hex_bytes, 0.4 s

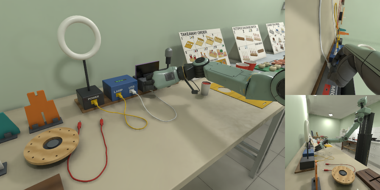R 33 337 756, -54 50 68, -81 -8 -58, 0, tips 23 42 128, 25 68 131, 8 53 82, -13 50 73. Camera 378, 0 45 89, 100 1 0

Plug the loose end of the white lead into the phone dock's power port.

85C8047A08098277F7FFF800800800800800800800800800800800800
